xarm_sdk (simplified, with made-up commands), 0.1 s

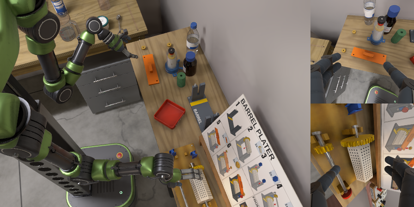R 576 -288 109, 67 -3 -74, 74 8 67, 97, tips 0 -58 145, 12 57 146, -12 57 146. L 379 382 217, 54 29 -79, 31 -94 -14, 92, tips 0 56 145, 12 -54 146, -12 -54 146. Base. Camera 492 -590 1356, -2 49 -87, 99 -9 -7
right.set_servo_cartesian([576.1, -287.8, 108.6, 137.9, 4.1, 92.3])
right.set_gripper_position(655)
right.move_thumb(0.0, -57.6, 145.3)
right.move_index(11.5, 56.6, 146.5)
right.move_middle(-11.5, 56.6, 146.5)
left.set_servo_cartesian([379.1, 382.1, 216.7, -170.2, -37.0, 12.6])
left.set_gripper_position(622)
left.move_thumb(0.0, 55.5, 145.4)
left.move_index(11.5, -53.8, 146.3)
left.move_middle(-11.5, -53.8, 146.3)
base.move(0.0, 0.0, 0.0)

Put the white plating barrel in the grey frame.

right.set_servo_cartesian([578.2, -296.8, 101.6, 139.8, 6.9, 95.5])
right.move_thumb(0.0, -57.9, 145.3)
right.move_index(11.5, 56.7, 146.4)
right.move_middle(-11.5, 56.7, 146.4)
left.set_servo_cartesian([379.0, 382.1, 216.7, -170.2, -37.0, 12.6])
left.set_gripper_position(625)
left.move_thumb(0.0, 56.1, 145.2)
left.move_index(11.5, -54.2, 146.2)
left.move_middle(-11.5, -54.2, 146.2)
base.move(-0.2, -0.2, 0.0)
